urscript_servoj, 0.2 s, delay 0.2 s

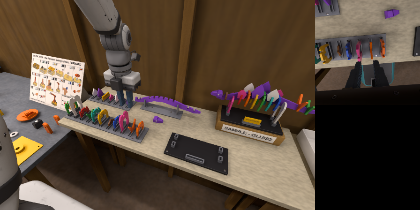R joints -12 17 122 -1 42 13, 472 88 146, -1 -1 -100, 0 -100 1, 22. Torso joints 505. Base. Camera 109 -178 471, 74 29 -61, 37 -93 1
servoj([-0.2133, 0.2896, 2.1303, -0.0093, 0.7331, 0.2213])
rq_move(203)
set_torso([0.505])
set_base([0.000, 0.000, 0.0000])

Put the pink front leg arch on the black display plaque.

servoj([-0.2571, 0.3552, 2.1240, -0.0002, 0.6684, 0.2585])
set_base([0.000, 0.000, -0.0001])
